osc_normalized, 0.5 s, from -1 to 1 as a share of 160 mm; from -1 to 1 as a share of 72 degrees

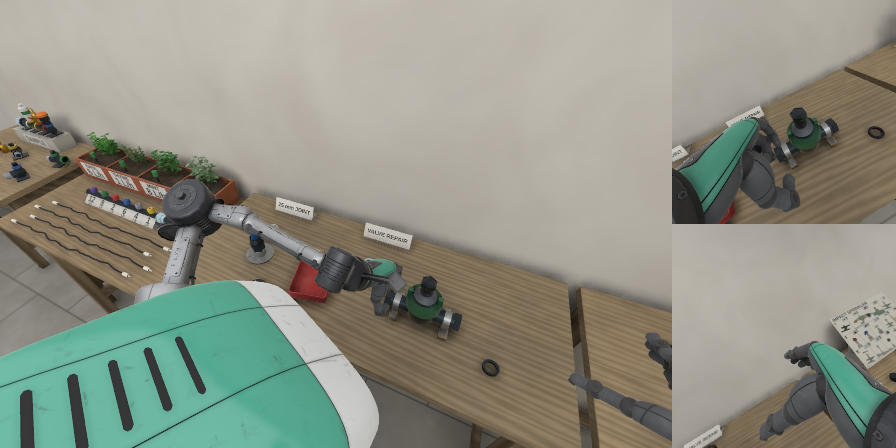R 441 -331 316, 61 70 -37, 79 -54 28, 96, tips 15 -12 123, 21 106 124, 4 106 125, -13 107 122, -28 104 102. L 449 5 160, 5 -31 -95, -99 -12 -1, 29, tips 16 -16 107, 16 -77 108, 6 -44 75, -10 -40 66, -21 -39 59. Base. Camera 80 -144 748, 57 46 -68, 60 -80 -4

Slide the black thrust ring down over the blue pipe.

[0.000, 0.000, 0.000, 0.000, 0.000, 0.000, -1.00, 0.000, 0.000, 0.000, 0.000, 0.000, 0.000, 0.000, 0.000, 0.000, 0.000, 0.000, 0.000, 0.000, 0.000, 0.000, 0.100, -0.685, -0.247, -0.073, -0.005, 0.013, 0.40, 0.000, 0.000, 0.000, 0.000, 0.000, 0.000, 0.000, 0.000, 0.000, 0.000, 0.000, 0.000, 0.000, 0.000, 0.000, 0.000, 0.000, 0.000]
